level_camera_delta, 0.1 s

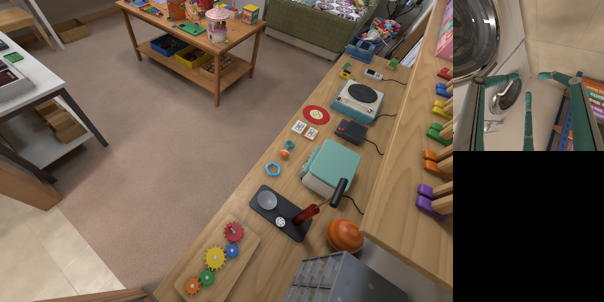R -1784 1180 -1481, 23 65 -73, 92 11 38, 50, tips 0 -31 200, 27 16 200, -27 16 200. Base. Camera 1661, 5 83 56, 100 -6 0

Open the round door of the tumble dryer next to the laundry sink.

R361504516501548494501t500500500i500500500m500500500 B500500500
